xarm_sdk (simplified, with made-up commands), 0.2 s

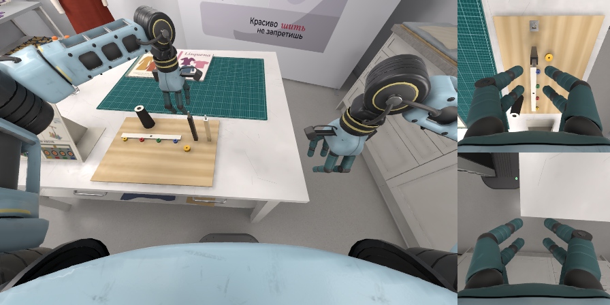R 329 -251 195, -2 0 -100, 100 1 -2, 31, tips 19 -24 131, 19 24 131, -19 23 131, -19 -24 131. L 544 166 198, 0 0 -100, -100 6 0, 32, tips 19 24 131, 19 -24 131, -19 -24 131, -19 24 131. Base. Head 0 57. Camera 123 -1 556, 54 0 -84, 0 -100 0
right.set_servo_cartesian([329.3, -250.9, 194.6, -178.6, -0.1, 90.7])
right.set_gripper_position(238)
right.move_thumb(18.6, -24.0, 131.4)
right.move_index(18.6, 23.6, 131.1)
right.move_middle(-18.6, 23.4, 130.8)
right.move_ring(-18.6, -24.2, 130.8)
left.set_servo_cartesian([544.2, 165.6, 197.6, 180.0, 0.0, -93.5])
left.set_gripper_position(241)
left.move_thumb(18.6, 24.0, 131.2)
left.move_index(18.6, -23.9, 130.9)
left.move_middle(-18.6, -24.1, 130.9)
left.move_ring(-18.6, 23.5, 130.8)
base.move(0.0, 0.0, 0.0)
head.move(0.1, 57.3)

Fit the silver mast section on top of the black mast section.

right.set_servo_cartesian([329.3, -250.8, 194.6, -178.6, -0.1, 90.7])
right.set_gripper_position(242)
right.move_thumb(18.6, -24.2, 131.4)
right.move_index(18.6, 24.6, 130.7)
right.move_middle(-18.6, 23.7, 130.9)
right.move_ring(-18.6, -23.6, 130.8)
left.set_servo_cartesian([543.4, 165.0, 159.1, 180.4, 0.0, -93.5])
left.set_gripper_position(245)
left.move_thumb(18.6, 23.6, 131.1)
left.move_index(18.6, -23.5, 130.9)
left.move_middle(-18.6, -24.5, 130.8)
left.move_ring(-18.6, 23.2, 131.0)
base.move(0.1, 0.0, 0.0)
